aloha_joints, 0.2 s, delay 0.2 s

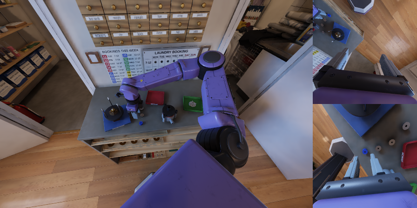R joints 115 50 60 115 75 88 -8, 451 -185 114, 0 0 -100, 67 -75 0, 34. L joints 152 -1 14 47 43 -133 61, 539 171 484, 0 0 -100, 0 100 0, 94. Torso joints 779. Base. Head -40 50. Camera 109 -50 630, 49 -41 -77, -64 -77 0
[2.656, -0.024, 0.245, 0.829, 0.759, -2.320, 1.058, 1.00, 2.008, 0.866, 1.049, 2.011, 1.302, 1.537, -0.134, 0.36, 0.779, 0.000, 0.000, 0.000, -0.697, 0.880]

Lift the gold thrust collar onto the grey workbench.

[2.655, -0.024, 0.245, 0.827, 0.759, -2.320, 1.058, 1.00, 2.065, 0.621, 1.139, 1.678, 1.442, 1.695, -0.308, 0.36, 0.779, 0.000, 0.000, 0.000, -0.695, 0.880]
